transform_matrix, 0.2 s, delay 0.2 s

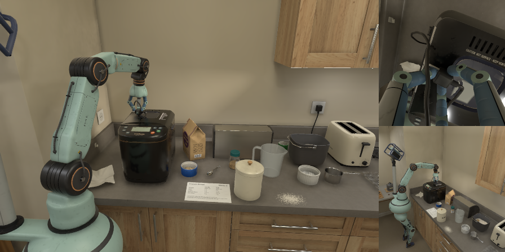R 530 -96 313, 8 15 -99, -17 -97 -16, 22, tips 0 -17 145, 18 9 146, -18 10 146. Base. Camera -655 -469 699, 93 7 -37, 7 -100 -1
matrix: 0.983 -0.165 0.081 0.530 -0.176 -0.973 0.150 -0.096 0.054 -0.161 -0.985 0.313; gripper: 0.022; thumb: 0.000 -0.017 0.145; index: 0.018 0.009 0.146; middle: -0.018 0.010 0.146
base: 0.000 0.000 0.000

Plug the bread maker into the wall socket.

matrix: 0.983 -0.166 0.081 0.530 -0.177 -0.973 0.150 -0.096 0.054 -0.162 -0.985 0.307; gripper: 0.007; thumb: 0.000 0.003 0.134; index: -0.011 -0.006 0.127; middle: 0.012 -0.007 0.126
